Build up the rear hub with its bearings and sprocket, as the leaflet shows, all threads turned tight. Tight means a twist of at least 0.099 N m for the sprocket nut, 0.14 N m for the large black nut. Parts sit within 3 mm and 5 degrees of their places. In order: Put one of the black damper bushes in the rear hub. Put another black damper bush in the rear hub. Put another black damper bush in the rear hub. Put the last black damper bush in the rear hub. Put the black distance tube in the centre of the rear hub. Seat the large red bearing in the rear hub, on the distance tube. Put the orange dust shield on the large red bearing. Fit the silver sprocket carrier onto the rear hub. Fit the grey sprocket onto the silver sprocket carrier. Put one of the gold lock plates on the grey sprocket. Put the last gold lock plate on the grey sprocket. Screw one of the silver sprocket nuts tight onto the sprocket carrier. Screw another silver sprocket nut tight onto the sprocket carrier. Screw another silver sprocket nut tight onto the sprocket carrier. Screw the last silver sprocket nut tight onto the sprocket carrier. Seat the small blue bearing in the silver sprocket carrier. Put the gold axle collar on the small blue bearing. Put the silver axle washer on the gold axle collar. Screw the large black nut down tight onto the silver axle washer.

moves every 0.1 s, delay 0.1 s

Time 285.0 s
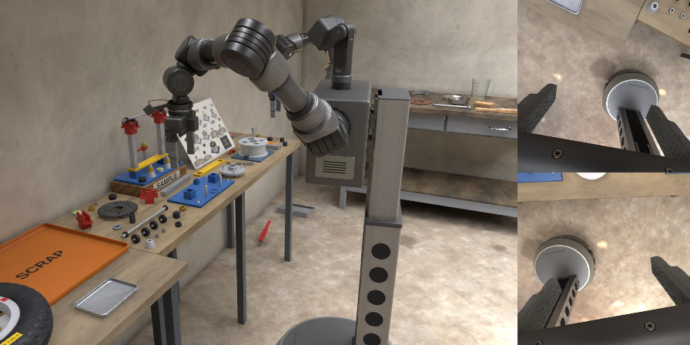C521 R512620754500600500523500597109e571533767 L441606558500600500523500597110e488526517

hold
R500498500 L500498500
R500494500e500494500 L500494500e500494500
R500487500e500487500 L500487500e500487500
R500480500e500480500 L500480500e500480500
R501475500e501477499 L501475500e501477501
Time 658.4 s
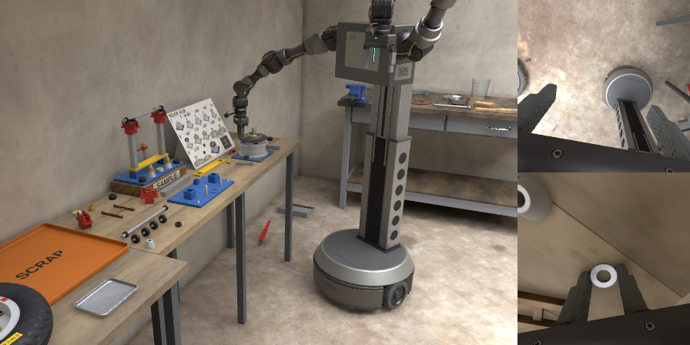C521 R466696922500600500457500590030e513585921 L604564694500600500442500582110e667485702

R500469500
R500451500e502460529
R502444496e504458528
R506447483
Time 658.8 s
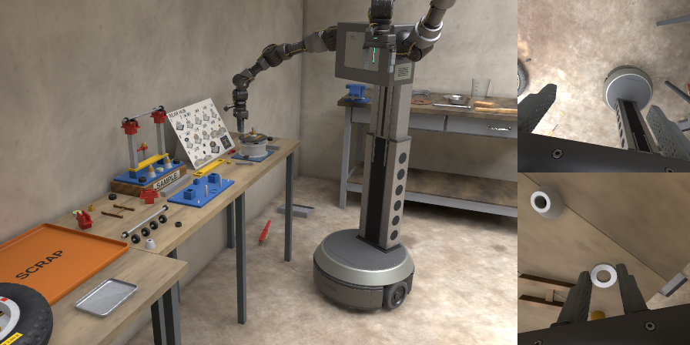C521 R466684922500600500457500590030e514577927 L604564694500600500442500582110e667485702

R509457467
R512470451
R513479443
R514484439
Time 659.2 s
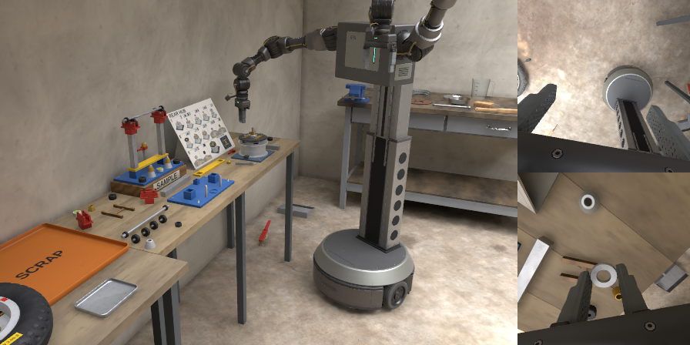C521 R469668909500600500457500590030e515566934 L605564694500600500442500582110e667485702

R515485440
R515484440
R516484440e484500473
R515484441
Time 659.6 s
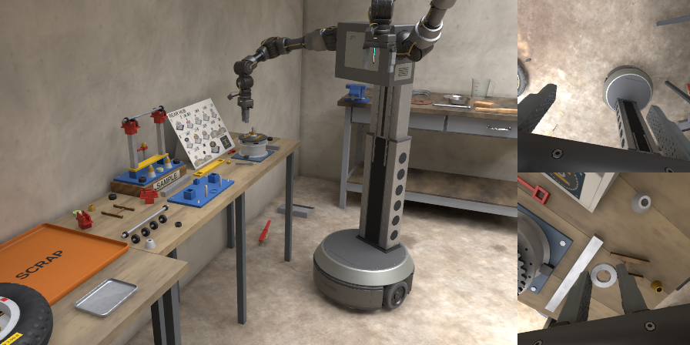C521 R475662885500600500457500590030e511566928 L604564694500600500442500582110e667485702

R515484440
R515484440e482496462
R515485440e481487458
R515486440e481485452
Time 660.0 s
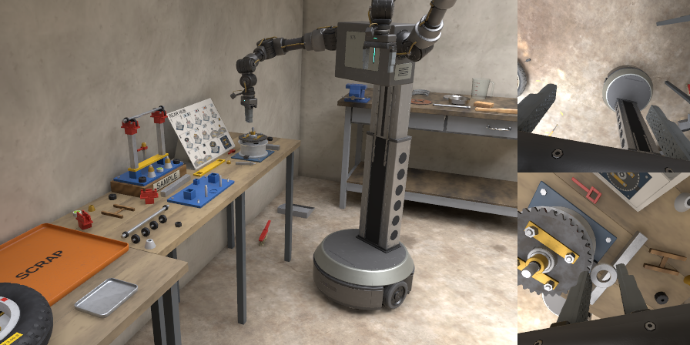C521 R480656862500600500457500590030e504566916 L604565694500600500442500582110e667485702

R515490444e484488451
R511502459
R506514477
R502516492
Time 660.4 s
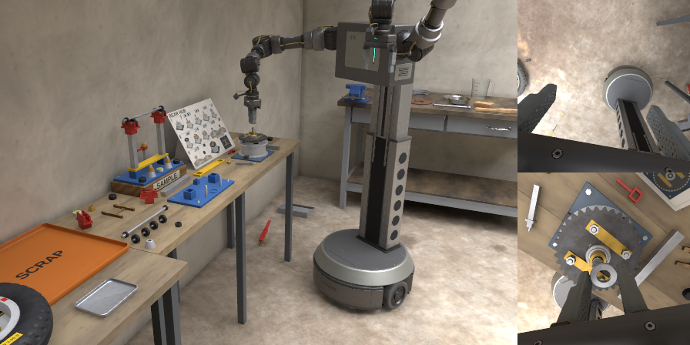C521 R485654843500600500457500590030e498562898 L605565694500600500442500582110e667485702

hold
hold
hold
hold
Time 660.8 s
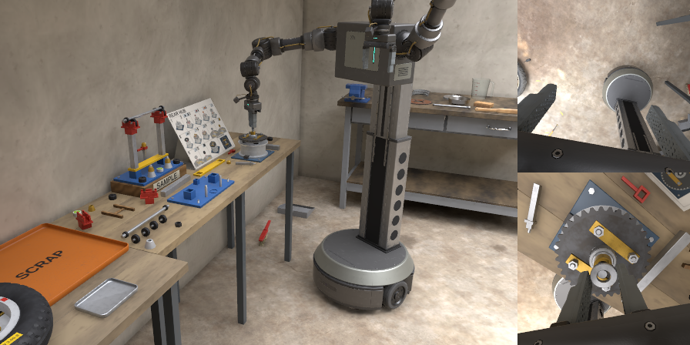C521 R485657842500600500457500590030e498564896 L604564694500600500442500582110e667485702

hold
R501501499
R501502499
R501505500
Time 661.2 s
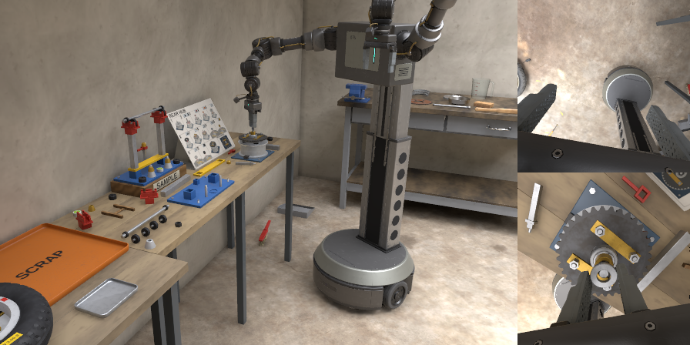C521 R485657842500600500457500590030e498564896 L604565694500600500442500582110e667485702

R501508500
R501511500
R500511500
R500511500
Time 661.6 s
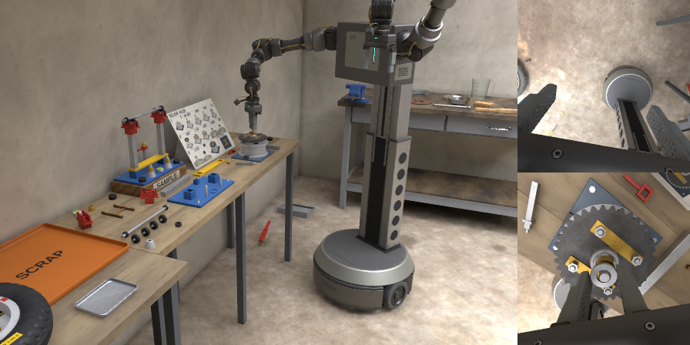C521 R485661842500600500457500590030e498566895 L605564694500600500442500582110e667485702

R500509500
hold
R500502500
hold
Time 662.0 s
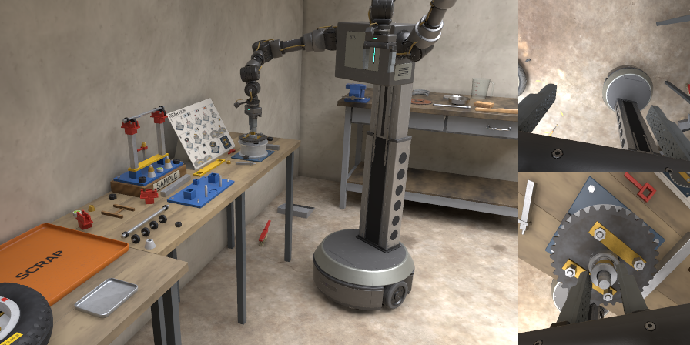C521 R485663842500600500457500590030e498568894 L604564694500600500442500582110e667485702

hold
R500501500500500500510
R500501500500500500508
hold
hold
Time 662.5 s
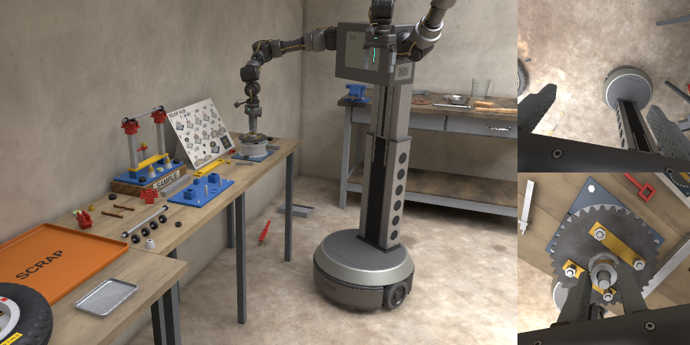C521 R485663842500600500457500590030e498568895 L605564694500600500442500582110e667485702

hold
hold
R501493500
R500482500
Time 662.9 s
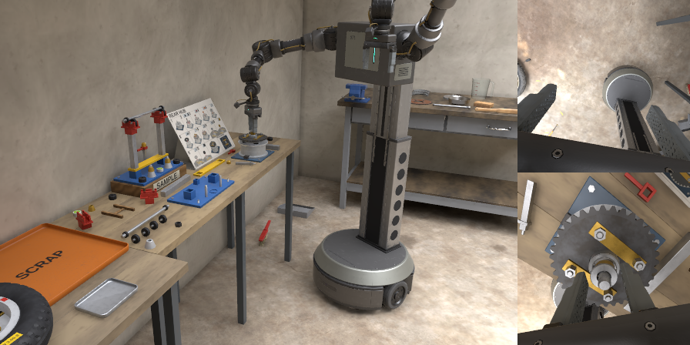C521 R485664842500600500457500590038e498568894 L604564694500600500442500582110e667485702

R494474497500501500500
R484474492500502500500
R477484489500502500495
R475497488500502500500
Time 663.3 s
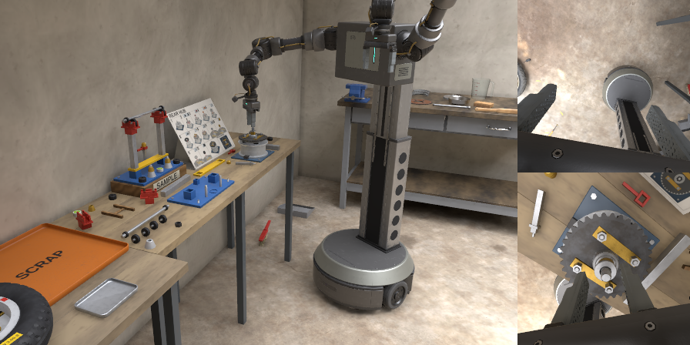C521 R482655840500600500458500591033e498564894 L605564694500600500442500582110e667485702

R482505492e498500485
R491505496e499498492
hold
hold
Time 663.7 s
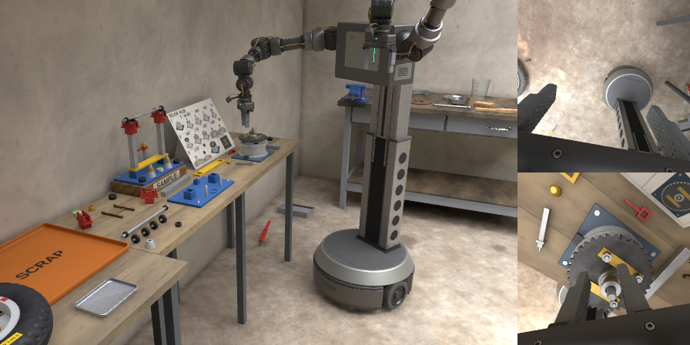C521 R476656837500600500459500591033e497563889 L604565694500600500442500582110e667485702

hold
hold
B504500502
B511500507
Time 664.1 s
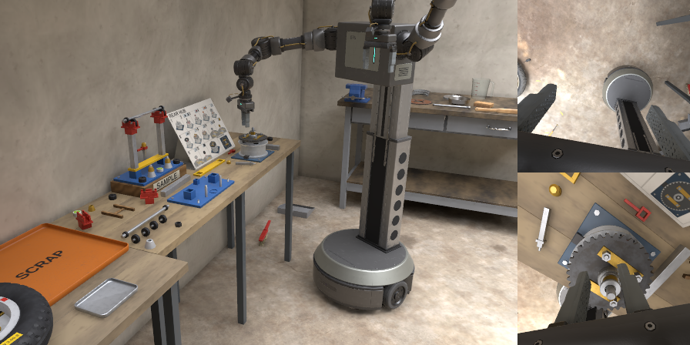C521 R476656837500600500459500591033e497563889 L605564694500600500442500582110e667485702

B520500513
B528500519
R498502497501500500500 B535501523
R498501497 B543501528
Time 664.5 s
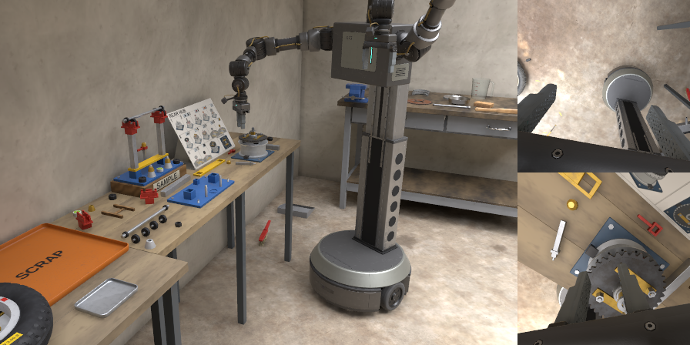C521 R469655826500600499456500590033e489563881 L603564688500600500439500579110e665485699

L500501498 B549501531
B555502533
B561502538
B565503540
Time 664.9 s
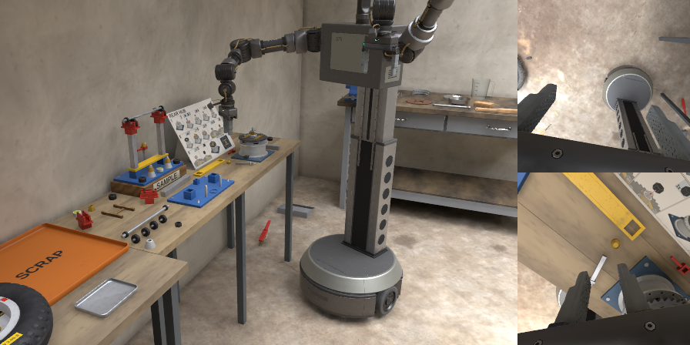C521 R454655797500600500448500585033e470563855 L600564672500600500432500573110e661485689

B568503541
B571503544
R501500498 L501501498 B572503543
B573503544
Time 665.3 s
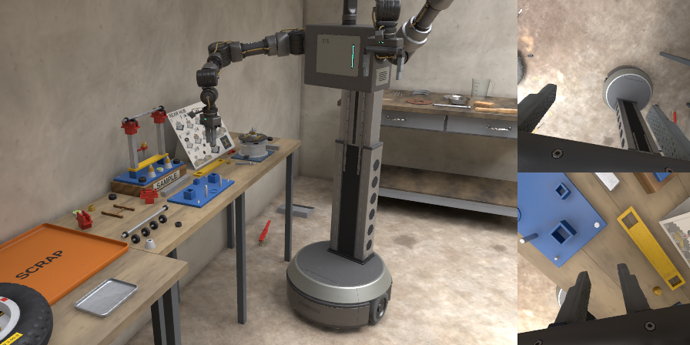C521 R437656755500600500438500578033e447563816 L598565649500600500423500564110e657485675

B572503544
B572503543
B570503543
B566503540
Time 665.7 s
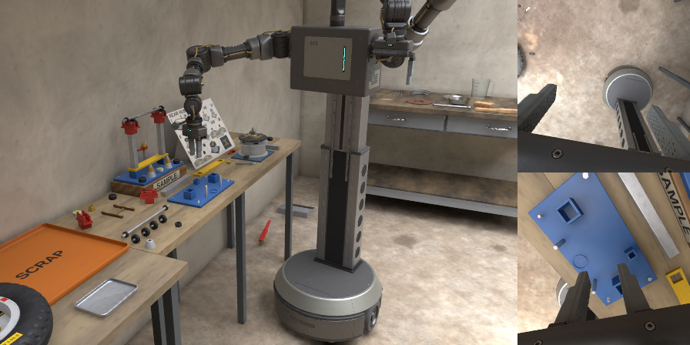C521 R426656710500600500428500570033e428563772 L599564627500600500416500554110e654485660

B560503537
B557502534
R501498503 B551502530
B545502527
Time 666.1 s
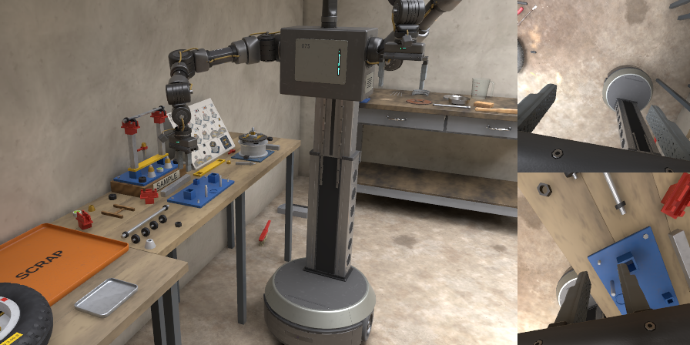C521 R421656672500600500421500561033e416563731 L602565607500600500410500545110e653485646

B537501523
B530501516
R500499503 L500499502 B522501512
B514501509
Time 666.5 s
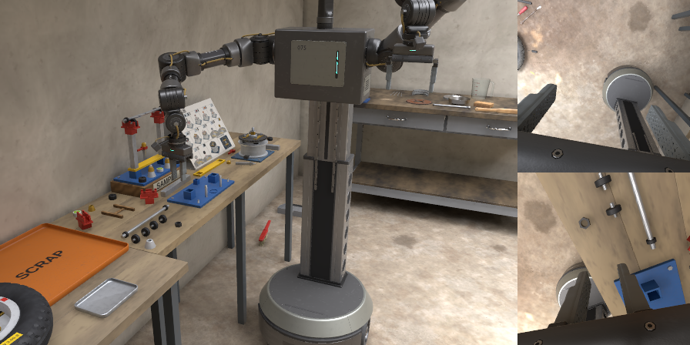C521 R420656649500600500417500556033e411563706 L605565596500600500408500539110e653485637

hold
L500498504
hold
hold
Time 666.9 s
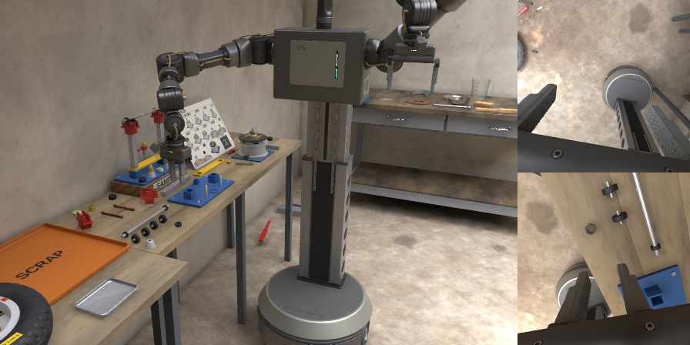C521 R420656647500600500417500556033e410563701 L605565594500600500408500538110e653485635

hold
hold
hold
hold
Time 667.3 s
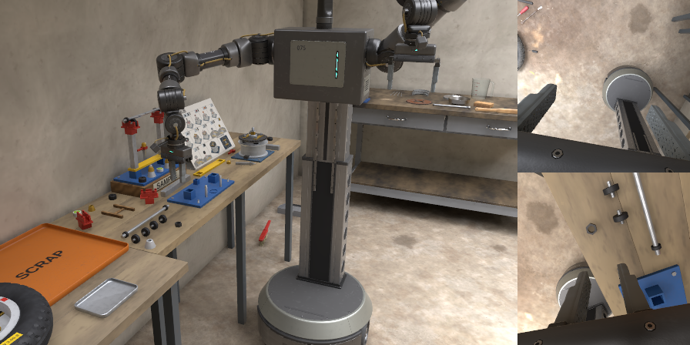C521 R420656646500600500417500555033e410563701 L605565594500600500407500538110e653485635

hold
R500511494 B500500500
R499525485500501500500
R499541477500502500500
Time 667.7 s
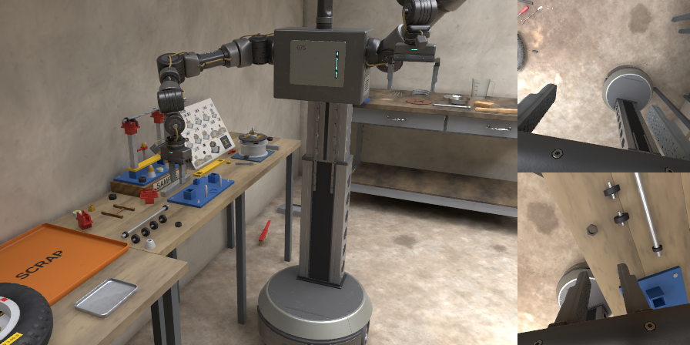C521 R420658645500600500417500555033e410564700 L605564595500600500407500538110e653485635

R498550475500502500500
R499556481
R499556490
R500548497
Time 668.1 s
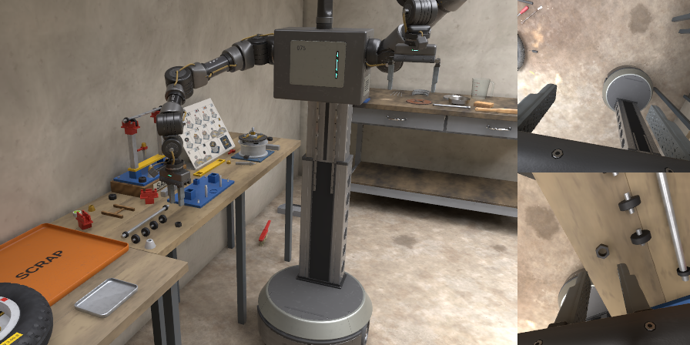C521 R419677636500600501418500557033e419575690 L605565594500600500407500538110e653485635

R500536500
R500520500
hold
hold
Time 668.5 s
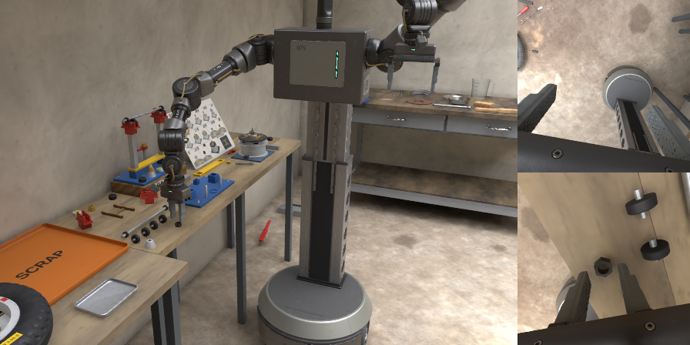C521 R419690636500600500418500557033e426585686 L605564595500600500407500538110e653485635

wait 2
R501506500
R501512500
R501515500
R500513500
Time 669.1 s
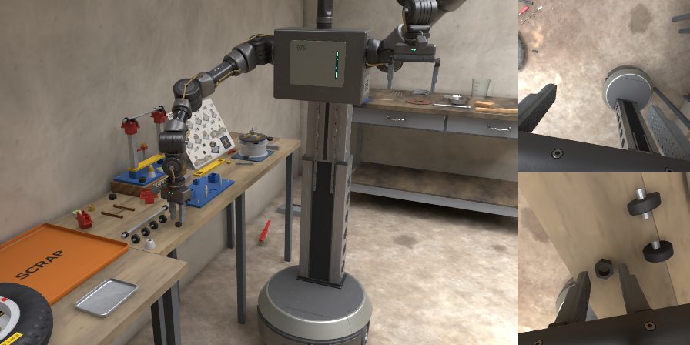C521 R419692636500600500418500557033e428586685 L605564595500600500407500538110e653485635

R500508500
hold
hold
R500500500500500500466
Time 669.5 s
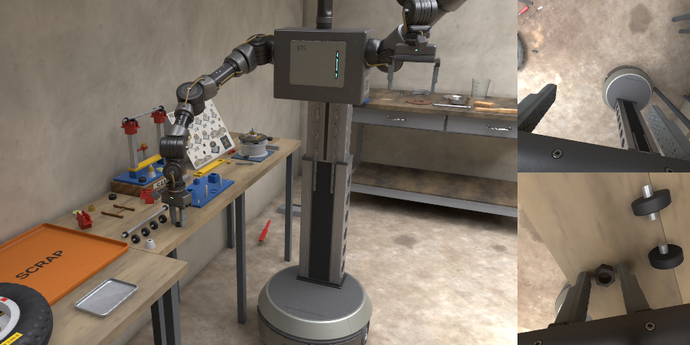C521 R419695636500600500418500557033e430589684 L605564595500600500407500538110e653485635

hold
R500500500
hold
hold
